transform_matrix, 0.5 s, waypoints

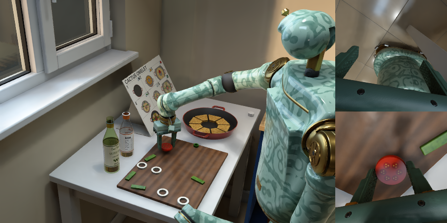R 462 -390 808, 0 -1 -100, 90 44 0, 53. L 377 165 709, 0 0 -100, 0 -100 0, 110. Base. Camera 442 931 1662, 1 -89 -46, -100 -4 4
right matrix: -0.445 0.896 0.002 0.462 0.896 0.445 -0.006 -0.390 -0.006 -0.001 -1.000 0.808; gripper: 0.053
left matrix: 1.000 0.000 -0.001 0.377 0.000 -1.000 0.000 0.165 -0.001 0.000 -1.000 0.709; gripper: 0.110
base: 0.000 0.000 0.000

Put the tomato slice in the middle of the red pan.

right matrix: -0.425 0.905 0.000 0.342 0.905 0.425 -0.001 -0.540 -0.001 -0.001 -1.000 0.839
